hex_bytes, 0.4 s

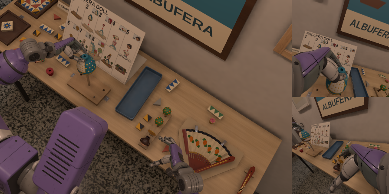R 121 1227 375, -66 71 25, 35 0 94, 96, tips 15 -12 123, 21 106 124, 4 106 125, -13 107 122. L -190 1118 751, 74 64 -21, -27 0 -96, 11, tips 15 -27 124, 16 -62 125, 7 -45 63, -10 -43 56. Base. Camera 1383, 5 89 45, 100 -6 0

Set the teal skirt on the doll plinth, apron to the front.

8008008008008008000008008008008008008008008008008008008007658108147EC7E880BFFF800800800800800800800800800800800800800800800
